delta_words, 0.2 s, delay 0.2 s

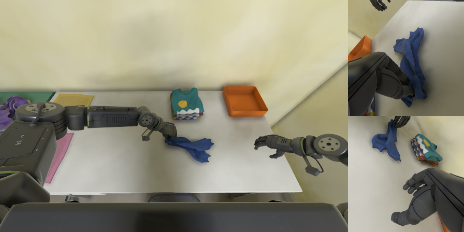R 386 541 198, 0 100 0, -77 0 64, 49, tips 13 9 104, 18 70 105, 4 70 105, -11 70 102, -23 72 92. L -20 604 291, 3 100 0, -100 3 2, 2, tips 11 -28 106, 14 -42 105, 4 -43 105, -11 -39 103, -23 -40 92. Base. Head 0 54. Camera 1423, 0 81 58, 100 0 0

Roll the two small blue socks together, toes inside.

R right 0 open 1t500500500i500500500m500500500r500500500l500500500 L left 20 down 12 away 1 ccw 1 tipleft 1 close 2t505473489i502513494m500506497r500500500l500499500 B500500500
